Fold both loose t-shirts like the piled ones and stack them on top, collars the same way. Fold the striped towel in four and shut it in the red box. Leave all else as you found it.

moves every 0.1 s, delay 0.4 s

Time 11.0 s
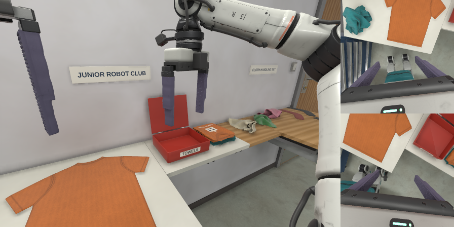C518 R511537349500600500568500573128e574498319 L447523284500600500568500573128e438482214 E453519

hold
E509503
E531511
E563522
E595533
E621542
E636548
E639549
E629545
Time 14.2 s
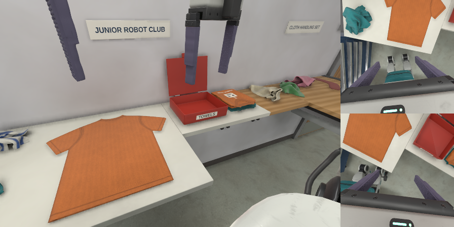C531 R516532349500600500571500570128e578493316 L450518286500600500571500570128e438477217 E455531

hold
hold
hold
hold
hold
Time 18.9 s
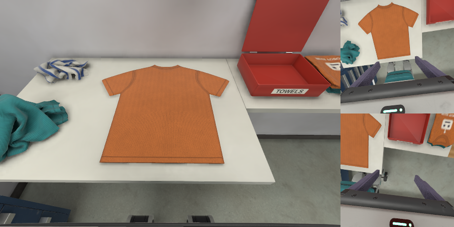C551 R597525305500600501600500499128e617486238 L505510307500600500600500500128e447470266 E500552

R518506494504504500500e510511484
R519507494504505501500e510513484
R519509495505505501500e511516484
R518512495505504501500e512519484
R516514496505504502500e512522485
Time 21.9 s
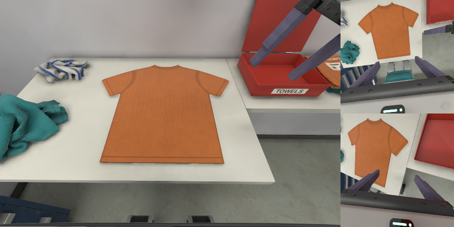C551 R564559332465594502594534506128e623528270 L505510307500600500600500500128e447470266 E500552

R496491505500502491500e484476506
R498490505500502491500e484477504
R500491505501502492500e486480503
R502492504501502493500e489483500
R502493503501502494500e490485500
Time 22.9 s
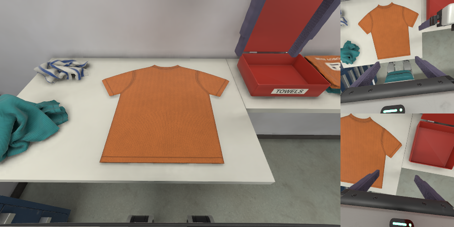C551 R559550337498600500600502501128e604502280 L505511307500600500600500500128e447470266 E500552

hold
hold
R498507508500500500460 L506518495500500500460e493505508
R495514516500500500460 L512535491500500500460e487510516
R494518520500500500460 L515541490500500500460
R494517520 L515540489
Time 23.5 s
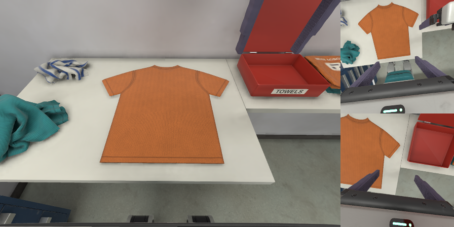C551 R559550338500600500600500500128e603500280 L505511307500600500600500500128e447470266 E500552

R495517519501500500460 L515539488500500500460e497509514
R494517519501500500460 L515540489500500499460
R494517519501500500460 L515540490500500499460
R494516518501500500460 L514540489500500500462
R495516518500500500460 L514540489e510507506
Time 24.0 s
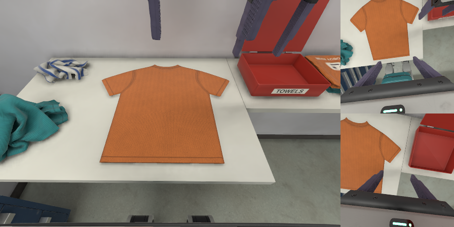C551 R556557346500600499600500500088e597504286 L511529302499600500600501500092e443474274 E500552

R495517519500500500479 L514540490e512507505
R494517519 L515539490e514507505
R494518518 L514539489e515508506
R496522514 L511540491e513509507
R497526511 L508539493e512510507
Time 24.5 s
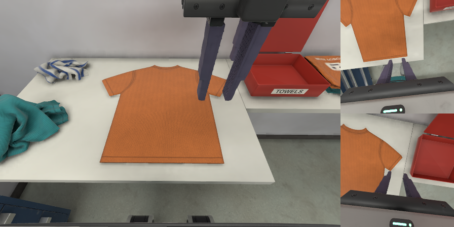C551 R554566356500600500600500500036e591508291 L519550296499600500600501500034e446478277 E500552

R497527509 L507539493e513511506
R497528508 L507539494e514511506
R498528508 L507539494e514515508
R498526508 L506536494e511519512
R498516505 L504521496e505514510
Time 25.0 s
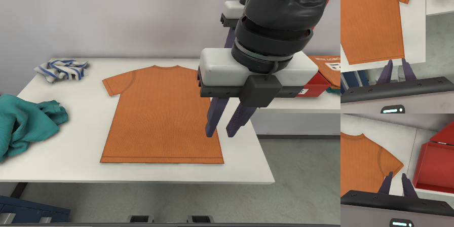C551 R551577364500600500600500500033e583514297 L525572291499600500600501500034e455483281 E500552

L501506499e500505504
L500500500e499501501
Le499500500
hold
hold
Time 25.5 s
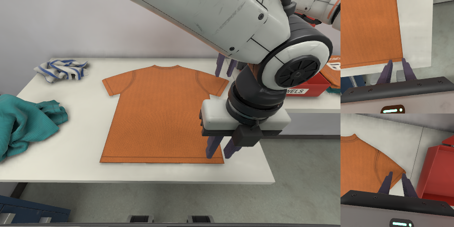C551 R550591368500600500600500500033e580521299 L529591288499600500600501500034e461491285 E500552

R502506500 L500505500e499506505
R504512501 L499512501e498513510
R505515501 L499515501
R504514501 L500514501
R502511500 L500510500500500500500
R501507501 L500507500
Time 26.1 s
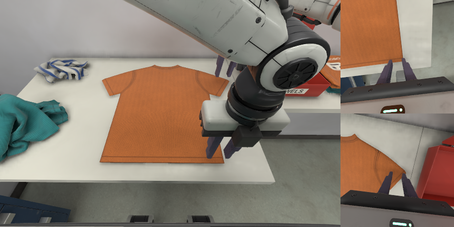C551 R550591368500600500600500500033e580522300 L529591288500600500600500500034e461492287 E500552

R500506501 L500506500
R500506500 L500506500
L500504500
hold
hold
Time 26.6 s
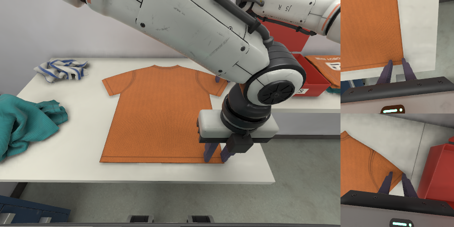C551 R552598369500600500600500500033e581525300 L528598288500600500600500500034e462496289 E500552

R500504500500500500497 L500503500500500500497
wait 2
R500504500499500500497
R500504500499500500497
L500503500500500500497
R500504499500500500497
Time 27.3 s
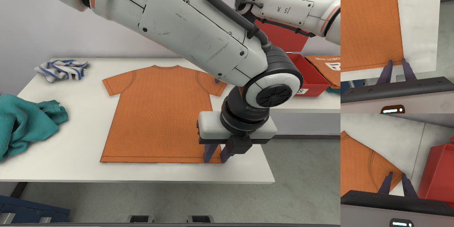C551 R552598369500600501600500500033e581525300 L529599289500600500600500500034e462497290 E500552

L500503500500500500497
R501504500500500500497
L500503500500500499497
R500504499499500500497
L500503500500500500497
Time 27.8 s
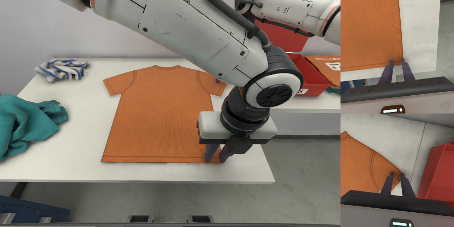C551 R552598369500600500600500500025e581525300 L528599289499600500600501500026e462497290 E500552

R500504500500500500497
L500503500500500500497
R501504500500500500497
L500503500499500500497
R500504499499500500497
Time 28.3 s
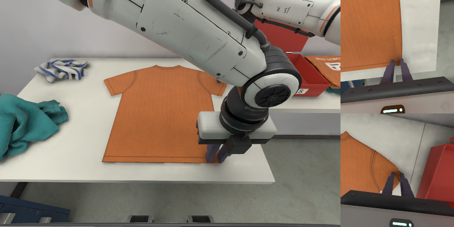C551 R552598369500600500600500500020e581525300 L528599289500600500600500500021e462496290 E500552

L501503500500500500497
R500504500500500500497
L500503500500500500497
R501504499499500500497
L500503500500500499497
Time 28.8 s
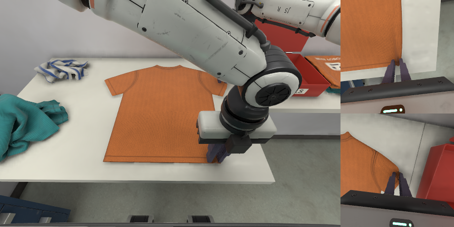C551 R552598369500600500600500500013e581525300 L528599289500600500600500500016e462497290 E500552

R500504500500500500497
L500503500500500500497
hold
hold
hold
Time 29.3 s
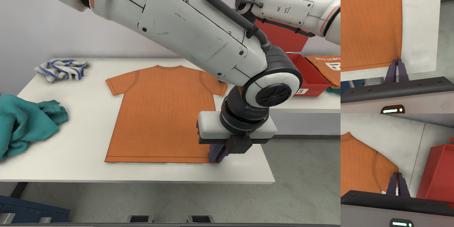C551 R552598369500600500600500500007e581525300 L528599289500600500600500501008e462497290 E500552

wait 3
R499490499501500499500 L499498500500500497490
R496475499504500498500 L499493500500500493500
R491468500506500497500 L498491500500500491500
R486470500505500497500 L496491500500500491500
R482473500505500497500e491479498 L495492501500500492500
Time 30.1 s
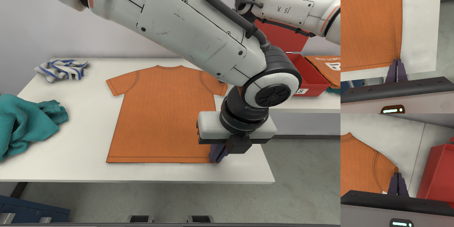C551 R551597369501600501600499500003e582524299 L528598288502600500600498501005e460496290 E500552

R478475500505500497500 L494492500500500492500
R475477500505500497500 L493492499500500491500
R472480500505500497500 L492493500500500491500e474495499
R468483500505500498500 L492494501500500492500e475496498
R466486500505500498500 L492495500499500492500e474499499
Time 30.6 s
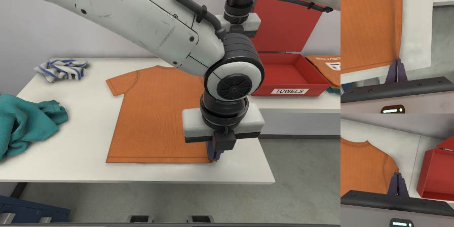C551 R543581369506599512600494500003e580513298 L526594289518598500598482500004e447493291 E500552

R464489500505500497500 L491496500499501492500e472501499
R463493500506499497500 L490496500500501492500e471502499
R464497500506499497500 L490497500500500492500
R464500500505500498500 L490498499500500492500
R464505500505500498500 L490500500500500491500
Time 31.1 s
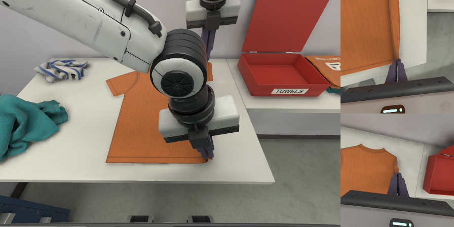C551 R527572369511597520599489499003e571508298 L522590289533595500595467501004e435491290 E500552

R466508500506500497500 L491501500500500491500
R468512500506500497500 L492502500500500492500
R470515500505500498500 L492502500500500492500
R473519500505500498500 L493503500500500492500
R477521500506500497500 L494504500500500492500
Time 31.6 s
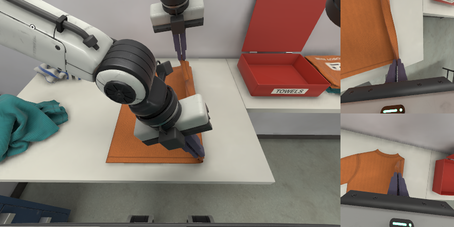C551 R507572369516594530599484498003e554508298 L517589289548588500588452500004e420493289 E500552

R481523500506500497500 L495505500500500491500
R485525500505500498500 L496506500500500491500
R490527500505499498500 L498507500500500492500e482520501
R494526500505499498500 L499507500500500493500e483523502
R497517500503500498500 L499504500500500495500e489515501
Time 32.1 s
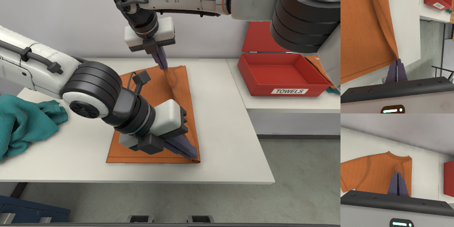C551 R491584368522589541597478495003e537514298 L512591288563578500578437500004e406500287 E500552

Le496505500
hold
hold
hold
hold
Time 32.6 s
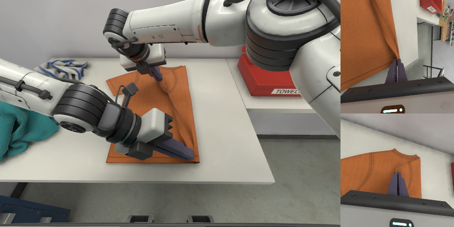C551 R488594369525585546597475494003e533519298 L512594288571571500571429500004e399508288 E500552

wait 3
Re503505502
Re506513505
Re506518506
Re506518505
Re505518504
R500501500501500500517 L500500500500500500516
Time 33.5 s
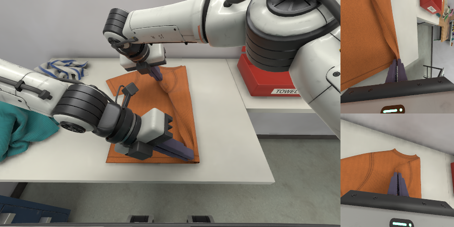C551 R488594368525585546597475494003e535522299 L512594288570571500571430500004e399508288 E500552

R500501500e501507501 L500500500500500502500e500500501
R499499500500500500500 L499499499500500503500e501500501
R499500500 L499499500500500503500e501501501
R497501500500500501500 L498500500500500506500e505495501
R495502500500499504500 L496501500500500511500
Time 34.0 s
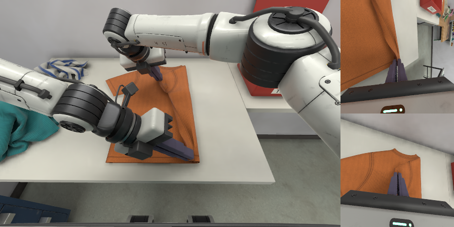C551 R488594368525585546597475494003e537528300 L512594288570571500571430500004e399508288 E500552

R493502500500498506500 L493502500500500514500
R489502499500499505500 L490502500500500515500
R486503498500499504500 L488503500500500515500
R485502499500499505500 L487503500500500515500
R486501499500499505500 L487502500500500514500
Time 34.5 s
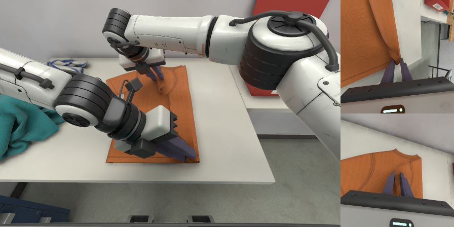C551 R487594369522586547597478495020e538530301 L510594288562579500579438500020e403505288 E500552

R484501499500499504500 L485501500500500511500
R483501499500499503500 L483500500500500508500
R483500499500499503500 L483500500500500507500e501492496
R486496498500499503500 L484497500500500508500
R492488496 L487489500500500507500
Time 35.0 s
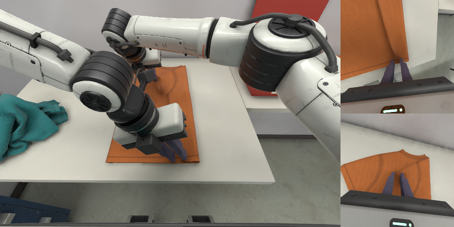C551 R480595368513587547599487497020e537531301 L504595288537593500593463500020e412497289 E500552

R496483495 L489483500500500506500
R497481494 L489481500500500506500
R498484495 L491485500500500505500
L496493500
hold
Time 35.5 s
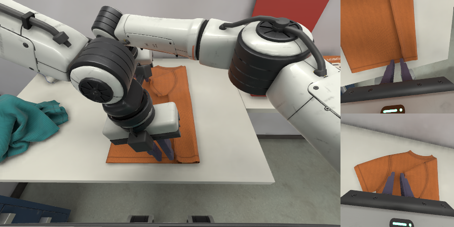C551 R472592366508588547600492498020e533529299 L495592288523597500597477500020e412492285 E500552

hold
R500500500
R507497496499500500514 L491497502500500500514
R520492487496500501500 L474492506500500501500
R531488480495500502500 L461488509500500502500e464504480
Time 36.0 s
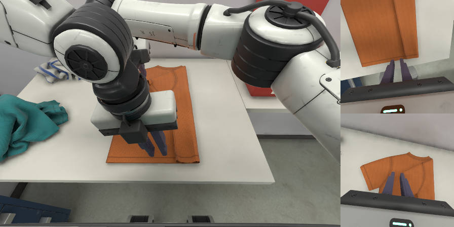C551 R471587365508588547600492498020e533527299 L492587288517599500599483500020e411490284 E500552

R534486478494500502500 L458487511500500503500e463505477
R535486477493500502500 L457487510500500503500e465508477
R535486477493500502500 L457487510500500503500e466510476
R535486477493500502500 L457486510500500503500e470511476
R534487477493500502500 L457486511500500503500e473512476
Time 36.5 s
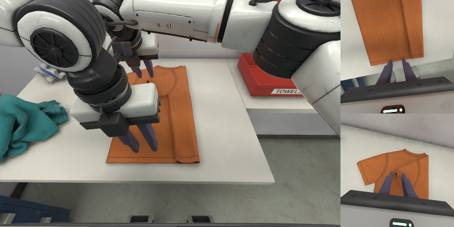C551 R481583359506590543600494499034e549523302 L479583291516599500599484500034e397492276 E500552

R534487478493500502500 L456487511500500503500e476512476
R534486478493500502500 L457487511500500503500
R525489474493500501500 L464490518500499504500
R506497468493500500500 L479497533501499504500
R492503464493500500500 L490503545502500503500
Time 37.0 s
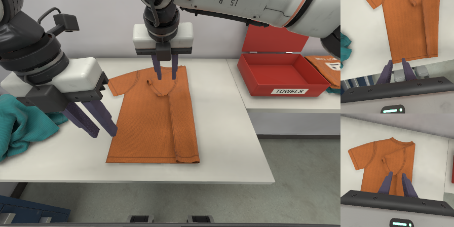C551 R498576347502594533600498500034e568520302 L458576296512599500599488500034e382498265 E500552

R487505462492500500500 L494505548503500503500e517494522
R486505461492500500500 L494504548503500503500e519494522
R487505461493500500500 L494504548503500503500e519497523
R487505462493500500500 L494505548503500503500e519500523
R486504462493500500500 L495505548504500503500e520501523
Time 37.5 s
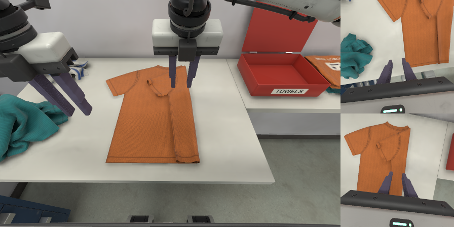C551 R505573329500598520600500500034e577519300 L442573313507600501600493500034e381501265 E500552

R486504461492500500500 L495504549504500502500e521503523
R487505461492500500500 L495504549504500502500e522505523
R482507468494500500500 L496507543503500502500e522507522
R472512479 L500511532
R465516487 L503515524
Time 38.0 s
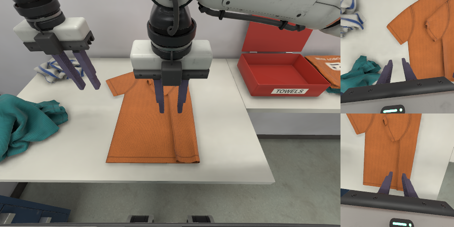C551 R498575310500600509600500500034e573520301 L439575336502600505600498500034e389501276 E500552

R463516490 L503517521
R463516491 L503517520
R463516490 L503516520
R462516490 L503516521
R463516490 L503516520
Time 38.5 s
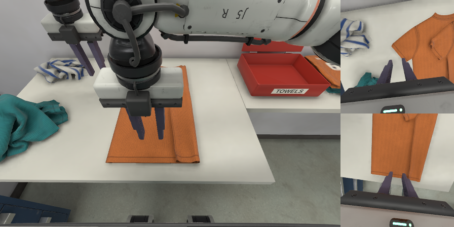C551 R483582294500600500600500500034e555522303 L438581358500600508600500500034e402507289 E500552

R470513492 L503513516
R485506496 L501506508
hold
hold
R500500500
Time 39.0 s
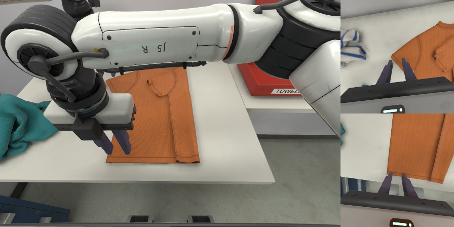C551 R465590289501600500600499500034e539525300 L440590368500600508600500500034e408513295 E500552

hold
R500501500 L500500500
R501505501 L500505500
R503510501 L499510500
R503513501 L499513501e501503501
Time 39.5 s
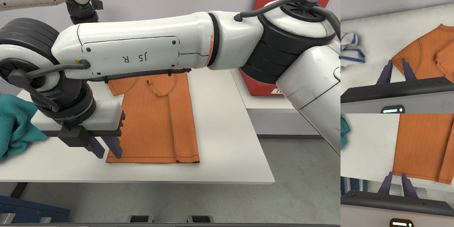C551 R461591289500600500600500500034e535526300 L440591370500600509600500500034e410514296 E500552

R502513501 L499513501
R502510501 L500510500
R501506501 L500507500
R500505501 L500505500
R500505500 L500504500
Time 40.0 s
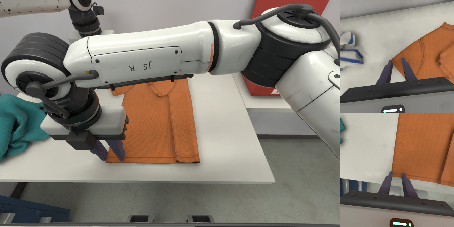C551 R462596289500600500600500500034e536528300 L440596370500600509600500500034e410516296 E500552

R500504500 L500503500
hold
hold
R500503500500500500497 L500503500500500500497
hold
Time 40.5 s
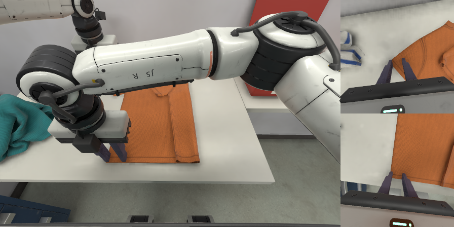C551 R462599289500600500600500500034e536530301 L440598370500600509600500500034e410517297 E500552

hold
L500503500500500500497
R500503500500500500497 L500503500500500500497
hold
R499503500500500500497 L499503499499500500497
hold
R500503501500500500497 L500503500500500500497
hold
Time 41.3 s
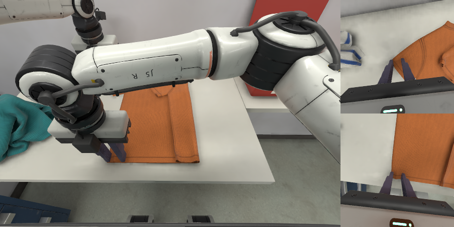C551 R462599289500600500600500500028e536530300 L440598370500600509600500500029e410517297 E500552

R500503500500500500497 L500503500500500500497
hold
R500503500500500500497 L499503499499500500497
hold
R500503500500500501497 L500503500500500500497
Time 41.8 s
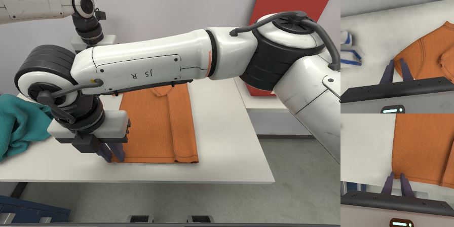C551 R462599289500600500600500500021e536530300 L440598370500600509600500500020e410517297 E500552

hold
R500503501500500500497 L500503499500499500497
hold
R499503500500500500497 L499503500499500500497
hold
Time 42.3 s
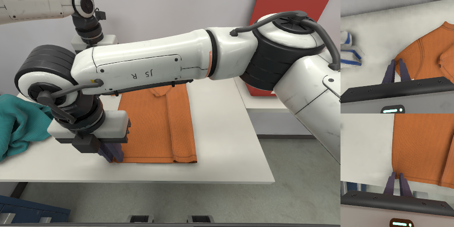C551 R462599289500600500600500500016e537530301 L440598370500600509600500500015e410517297 E500552

R500503500500500500497 L500503500500500500497
hold
R500503501500500500497
hold
L500503499499500500497
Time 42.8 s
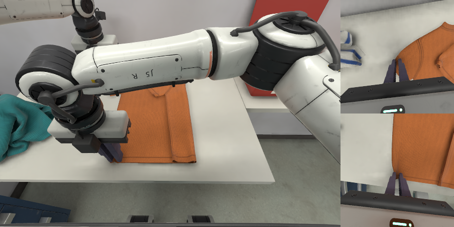C551 R462599289500600500600500500011e536530300 L440598370500600509600500500009e410517297 E500552

hold
hold
R500503500500500500507 L500503500500500500507
hold
hold
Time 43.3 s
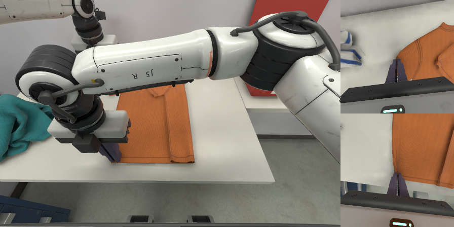C551 R462599289500600500600500500004e536530300 L440598370500600509600500500004e410517297 E500552

hold
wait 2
R500499501500500503490 L501491499501500501490
R501495501500500507500 L504478499503500502500
R502493500500500509500 L508472500504500503500
R503493499500500509500 L512473500503500503500e508481497
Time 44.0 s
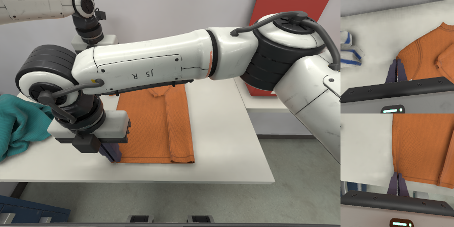C551 R462599289500600500600500500004e536530300 L440598370500600509600500500004e410517297 E500552

R504493500500500508500 L517476500503500503500
R504494500499500508500 L519477500504500503500
R504494500499500509500 L522479500504500503500
R505494500500500509500 L526481500503500502500
R507495500500500508500 L529485501503500503500
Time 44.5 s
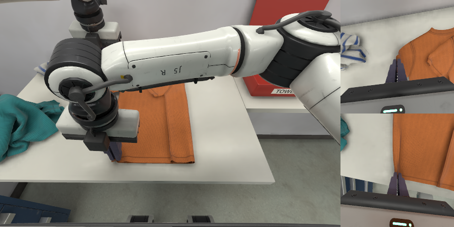C551 R463596289486599501599514500003e545530302 L444587370495599515600505501003e411511295 E500552

R507496500500500508500 L530487501504500503500e523490501
R507496500499500508500 L531490500504500503500e524490500
R507496499499500508500 L532492500504500502500e525493501
R507497500500500509500 L533496501504500502500
R507498500500500509500 L533499500504500503500
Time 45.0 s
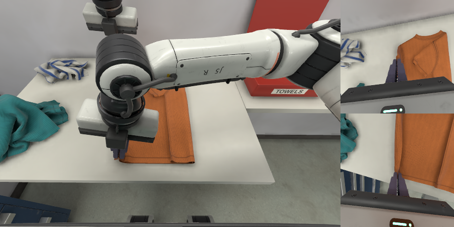C551 R466593289470596500596530500003e558533304 L458576370490597522599510501003e419504295 E500552

R507499500500499508500 L532503500504500503500
R507500500500499508500 L531506500504500503500
R506501500500500509500 L529510500504500502500
R506502500500500509500 L527512500504500502500
R505502500500500508500 L523515501504500503500e525506501
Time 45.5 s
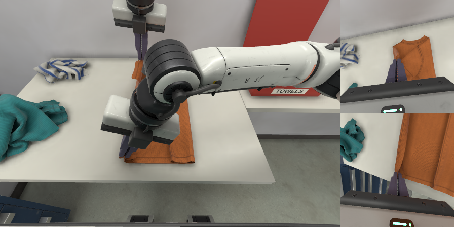C551 R470590289455589500589545500003e573538303 L476573370484594529599516502003e434501296 E500552

R505503500500500508500 L520518501504500503500
R504504500500500508500 L517520500504500503500
R503505500499500509500 L513522500504500502500e511516505
R502505500499500509500 L509523500504500502500e506520507
R501505500500500508500 L505523500503500502500e504519506
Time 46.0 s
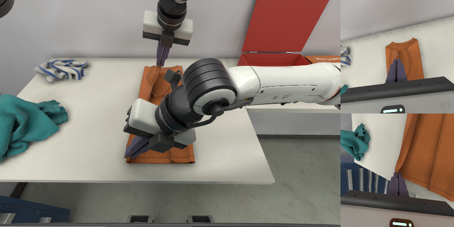C551 R473591289441581500581559501003e586545298 L491580370479591536598521504003e448504297 E500552

L502514500502500502500e503511503
L501505500
R500500499500500500500
hold
hold
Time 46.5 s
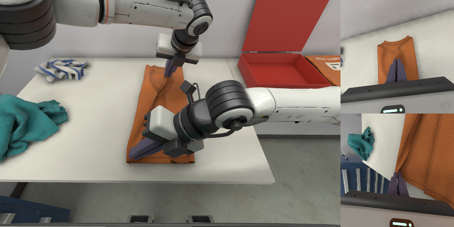C551 R475594289429571500571571500003e597554291 L496592370475587542597525506003e454513299 E500552

hold
R500500500500500499517 L500500500500500500517
R501500500500500497500 L501500500
R501499500500500497500
R501499500500500496500 L502501500
R503500501500500491500 L504502500500501497500
